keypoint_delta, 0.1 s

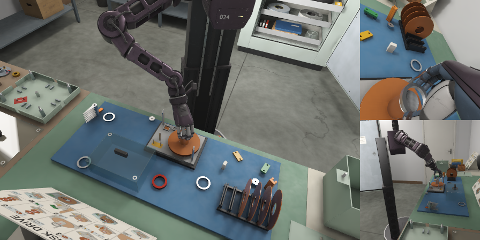R 55 676 553, 0 100 0, 39 0 -92, 46, tips 13 11 104, 18 69 105, 3 69 105, -10 63 102, -24 65 92. Base. Camera 799, 4 74 67, 100 -5 0

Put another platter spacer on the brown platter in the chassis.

R500502501506501486494500513t501511499i500493499m500495499r500500500l500500500 B500500500
